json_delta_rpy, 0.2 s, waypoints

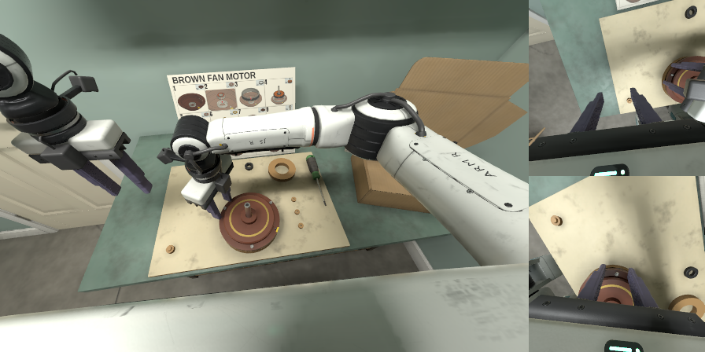R 382 95 66, 0 0 -100, 89 -46 0, 50. L 384 279 190, 0 0 -100, -1 -100 0, 60. Base. Camera 143 -7 531, 59 -5 -81, -9 -100 0

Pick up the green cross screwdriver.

{"right": {"position": {"x": 0.9, "y": -1.1, "z": 14.0}, "rotation": {"roll": 0.0, "pitch": 0.0, "yaw": -0.1}}, "base": {"forward": -0.1, "left": 0.0, "turn_left": 0.0}}
